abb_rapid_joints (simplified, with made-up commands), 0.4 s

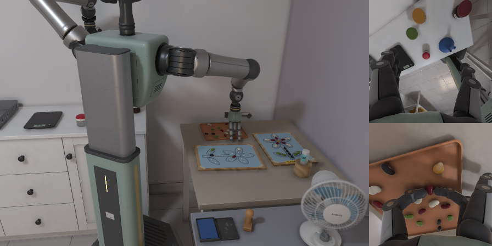R joints 77 41 -109 71 -63 -1 -82, 556 -344 6, -3 -1 -100, -92 -39 4, 13, tips 0 -17 129, 23 99 132, 0 14 131, -23 103 129. L joints 14 135 -5 126 -70 41 -144, 341 443 427, 0 0 -100, 0 -100 0, 126, tips 0 76 145, 23 -74 147, 0 -74 147, -23 -74 147. Torso joints 775. Base. Camera -990 -733 839, 82 37 -44, 42 -91 1
T_ROB_R: MoveAbsJ [76.9,41.4,-109.2,71.4,-62.5,-0.6,-81.7], v10, fine, tool0;
T_ROB_R: g_MoveTo 13.2;
T_ROB_R: Set_thumb [0.0,-16.5,128.8];
T_ROB_R: Set_index [23.0,99.2,132.2];
T_ROB_R: Set_middle [0.0,14.4,130.6];
T_ROB_R: Set_ring [-23.0,102.7,129.0];
T_ROB_L: MoveAbsJ [13.6,134.5,-5.1,125.9,-69.9,40.9,-144.2], v10, fine, tool0;
T_ROB_L: g_MoveTo 126.1;
T_ROB_L: Set_thumb [0.0,75.7,144.9];
T_ROB_L: Set_index [23.0,-74.1,146.5];
T_ROB_L: Set_middle [0.0,-74.1,146.5];
T_ROB_L: Set_ring [-23.0,-74.1,146.5];
Set_torso [774.9];
Set_base [0.0,0.0,0.0];

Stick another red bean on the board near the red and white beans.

T_ROB_R: MoveAbsJ [76.8,41.3,-109.2,71.2,-62.3,-0.6,-81.8], v10, fine, tool0;
T_ROB_R: g_MoveTo 3.5;
T_ROB_R: Set_thumb [0.0,-11.5,128.7];
T_ROB_R: Set_index [23.0,101.8,129.6];
T_ROB_R: Set_middle [0.0,9.4,130.6];
T_ROB_R: Set_ring [-23.0,102.1,129.4];
